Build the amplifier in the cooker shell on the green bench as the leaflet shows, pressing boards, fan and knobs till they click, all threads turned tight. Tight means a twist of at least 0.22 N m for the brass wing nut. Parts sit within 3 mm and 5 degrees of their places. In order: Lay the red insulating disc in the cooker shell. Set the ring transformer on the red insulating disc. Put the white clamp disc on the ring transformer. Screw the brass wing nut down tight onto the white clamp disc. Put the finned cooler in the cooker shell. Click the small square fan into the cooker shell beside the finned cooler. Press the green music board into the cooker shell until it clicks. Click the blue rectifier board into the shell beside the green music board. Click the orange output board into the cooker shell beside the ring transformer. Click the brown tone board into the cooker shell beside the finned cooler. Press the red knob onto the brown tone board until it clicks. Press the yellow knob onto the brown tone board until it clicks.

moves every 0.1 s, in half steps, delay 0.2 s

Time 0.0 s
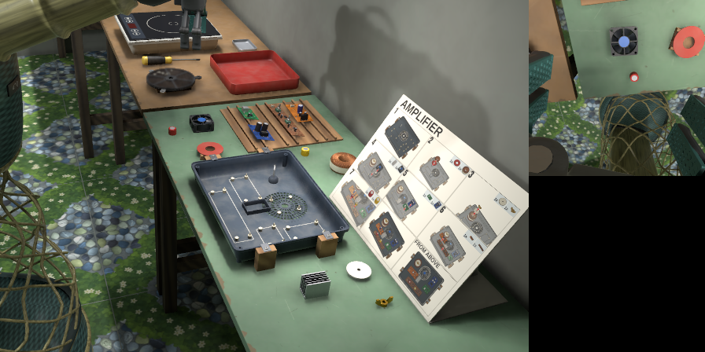C534 R463640617501600500497500400112e456565498

hold
B503500506
B512500520
R502502504 B523501538
B531501552
R501504506 B534502557
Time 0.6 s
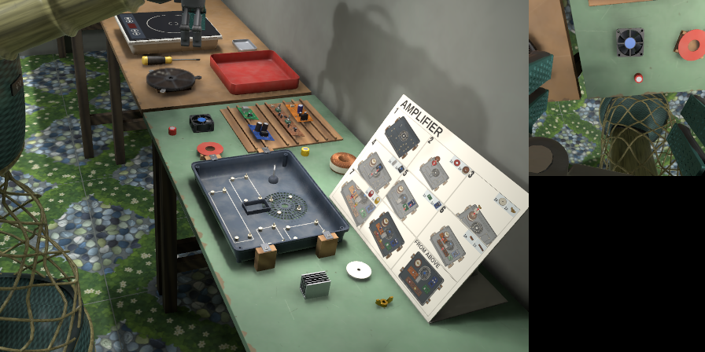C534 R463639626501600500503500400112e464565507

B532502555
B526501543
R498498498 B517501527
hold
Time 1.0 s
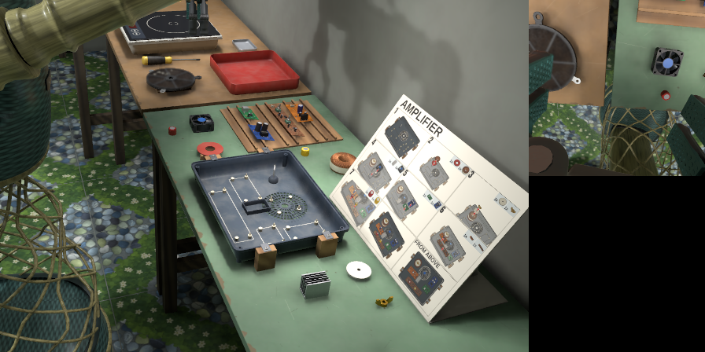C534 R462640648500600500518500402112e481565531

R500496494
hold
hold
hold
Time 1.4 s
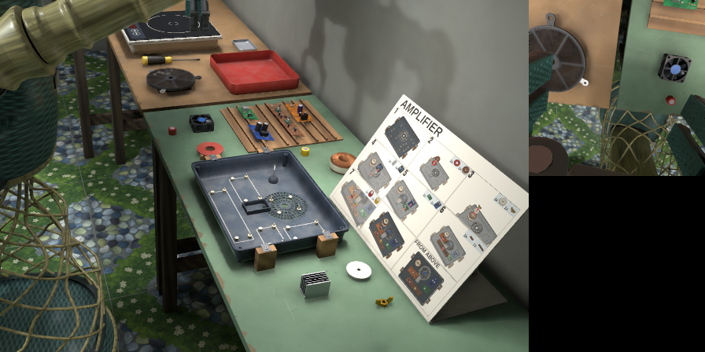C534 R462640650501600500520500402112e483565533

hold
hold
R503510480500494500478
R509522461500486500500
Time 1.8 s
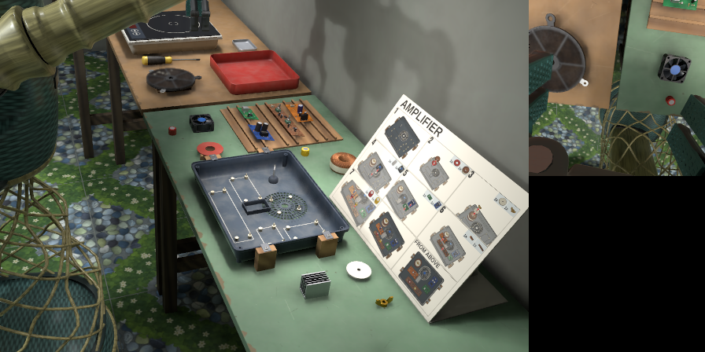C534 R462640650501600500520500402112e483565533

R515532436500476500500
R520540418500466500500
R521548406500456500500
R523552401499448502500
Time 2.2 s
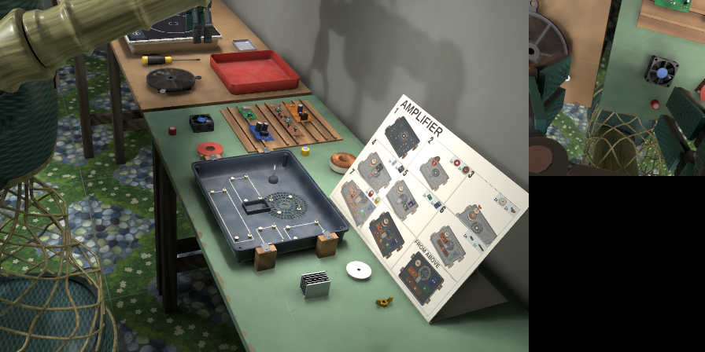C534 R465647638501600500537500407090e488569521

R524554399499444502500
R524554399500442500500
R522554398498440499500
R521552400498440499500
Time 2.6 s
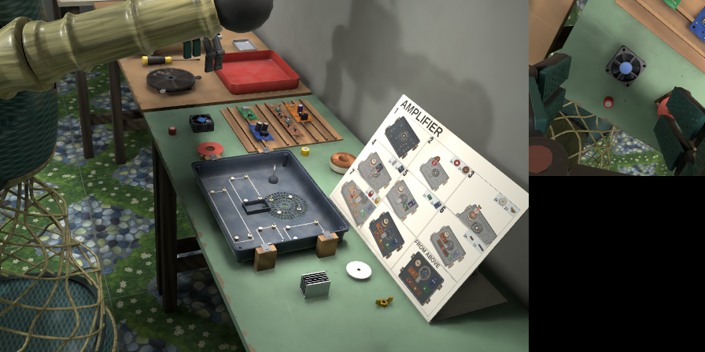C534 R470658616500600501571500430090e494578499

R523552401498444499500
R523552401500448500500
R521548408500456500500
R516544419498464501500
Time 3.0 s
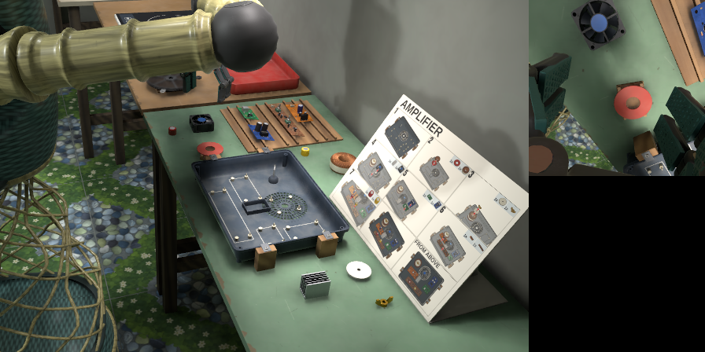C534 R475670594500600501594500466090e496587477

R511534443498476501500
R508526463498486499500
R505514483
R501504496500498500500
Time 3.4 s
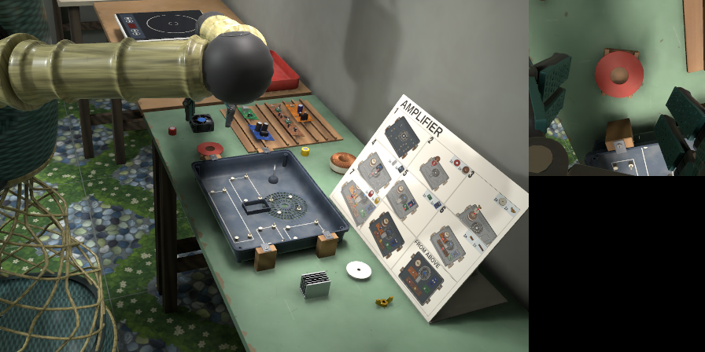C534 R478678580500600500599500486090e494592464

hold
hold
R500514500
R500530500
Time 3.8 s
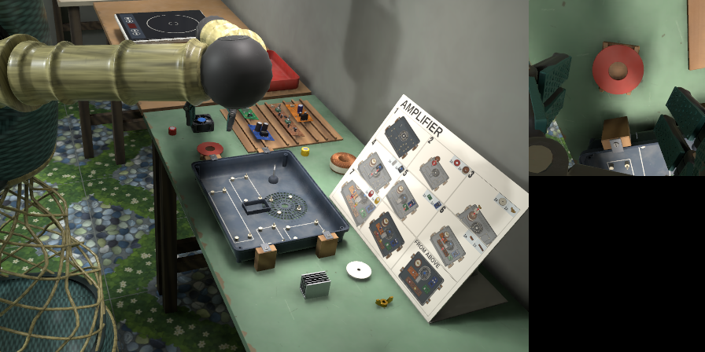C534 R478679579500600500599500487090e494592463

R501546502e507528506
R501552502e508536510
R501552502e507534512
R499548502e505526512
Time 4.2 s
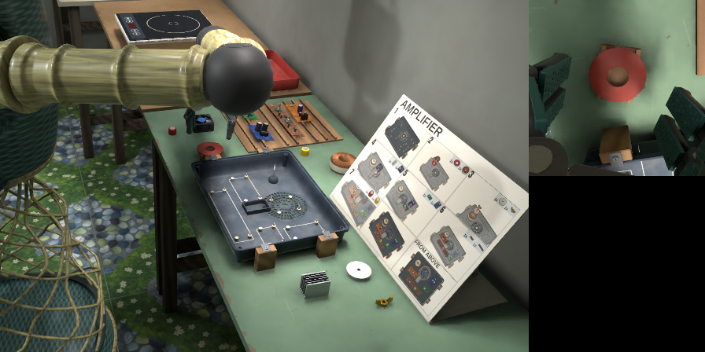C534 R478689579500600500599500487090e495598465

R500538500e503520505
R500526500e502516507
Re501508504
hold
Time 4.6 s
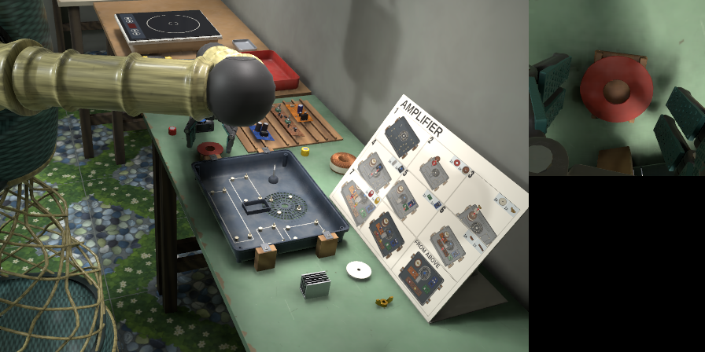C534 R479696579500600500599500487090e496603466

R498500499
R500500500500502500475
hold
hold
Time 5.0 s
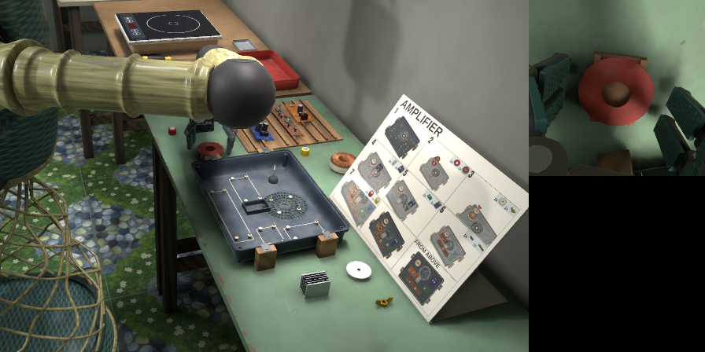C534 R479697579500600500599500486086e496603466

hold
hold
hold
R500474500
R505448495500502500500
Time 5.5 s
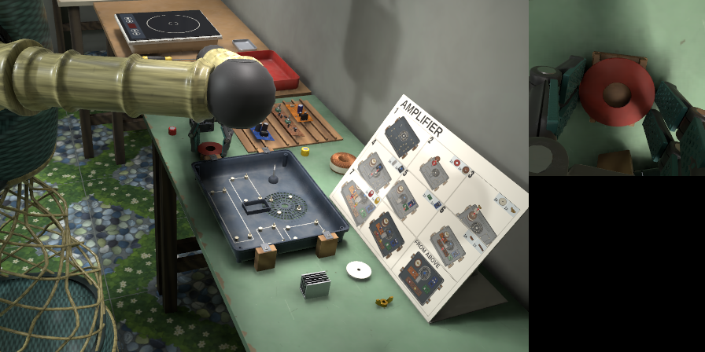C534 R479696579500600500599500486068e496603466

R528430481498518499500
R553430465498538499500e481466447
R579450445500558500500e476482429
R597476433500572500500e474494427
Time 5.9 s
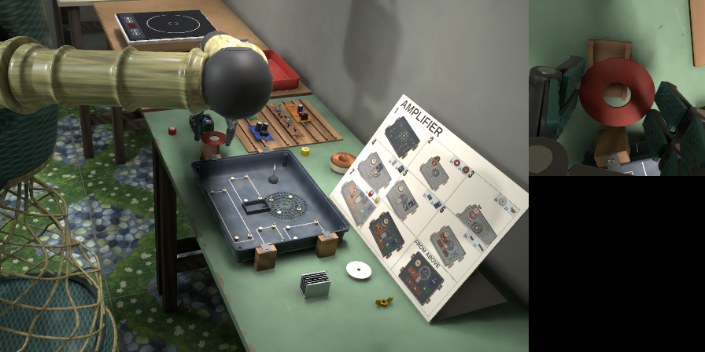C534 R487682574500600500594500467068e493595459

R607492428500580500500e475500433
R604500429498580499500e477502440
R597504433498572499500
R587508441500560500500
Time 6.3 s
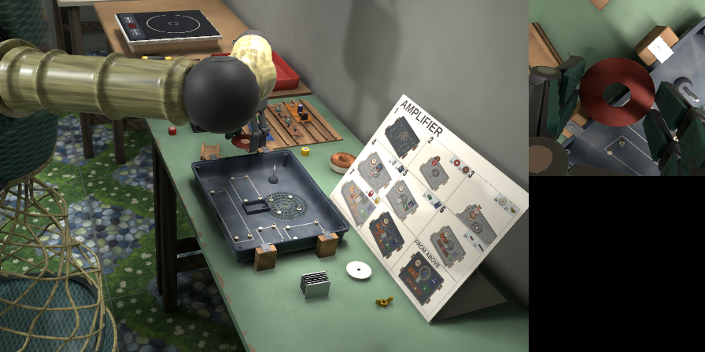C534 R509680558499600500560500420068e488595444

R561520461501538498500
R531530479499520498500
R510522492
R502506501498502499500
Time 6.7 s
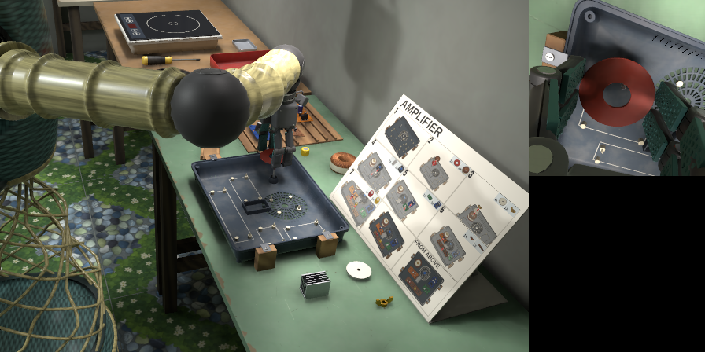C534 R520684550499600500538500407068e486597439

hold
hold
R498510499502500501500
R495520496
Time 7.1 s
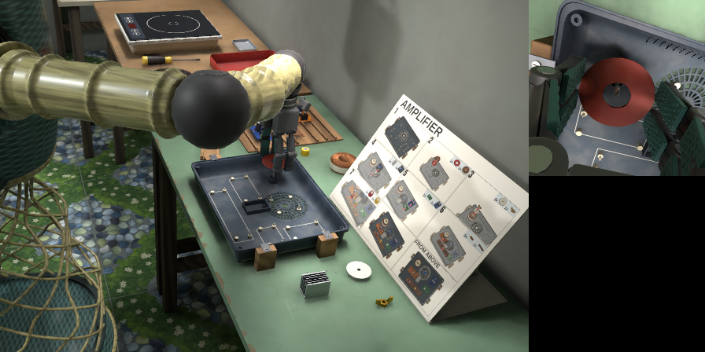C534 R520685550500600499537499407068e486597439

R497530497
R500538500
R499542502
R498540499e504526501
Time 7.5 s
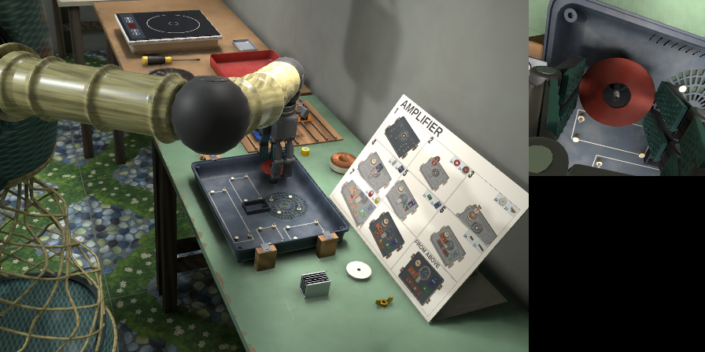C534 R520691550499600500537500407068e486600439

R498532499
R500522500
R499510502
hold
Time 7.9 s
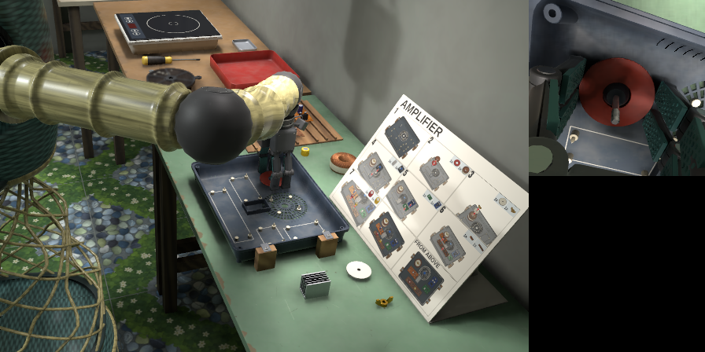C534 R520699550499600500537500407068e487604440

R500502500
hold
R500502500500500500510
hold
hold
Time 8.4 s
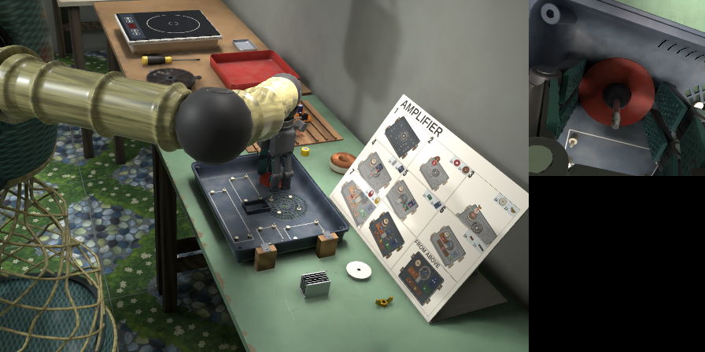C534 R520699550500600500537500407068e487604440

hold
hold
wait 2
R500478500
R503456503
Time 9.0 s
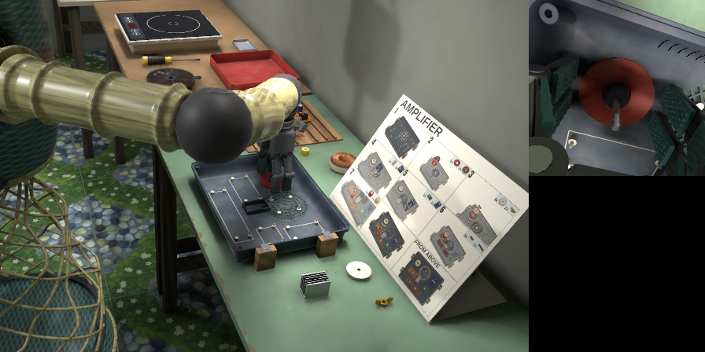C534 R520699550500600500537500407078e487604440

R516434509
R535428518
R564438530
R588460541
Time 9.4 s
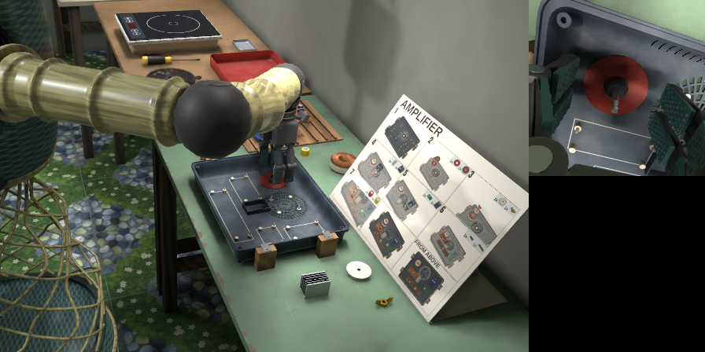C534 R523688551500600500537500407078e487598441

R601480546e529506570
R603494547501500498514
R605498547
R603502547
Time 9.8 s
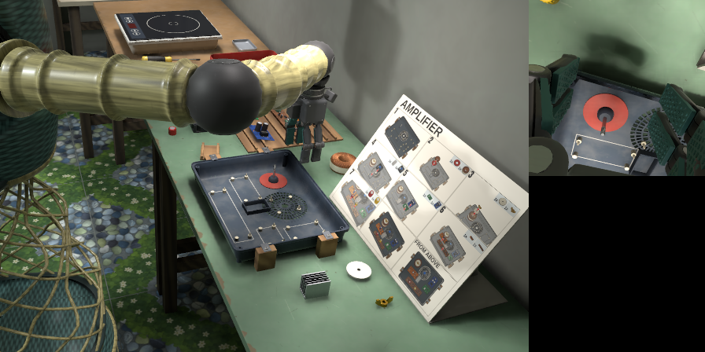C534 R542681560499600500537500407078e492598455

R592510544
R575520535
R548530521
R522534510
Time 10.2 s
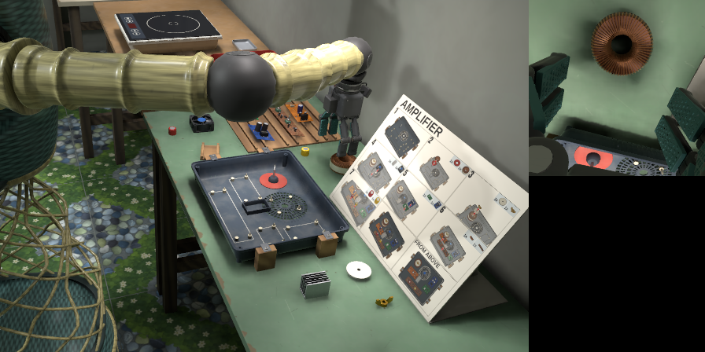C534 R564683570499600500537501407092e497602472

R505524504
hold
hold
R498512501
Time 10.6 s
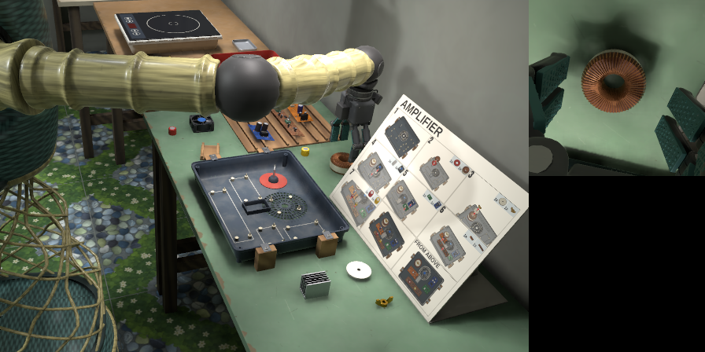C534 R567687571500600500537500407092e498605476

R495528503
R495540503
R496540501
R498534499
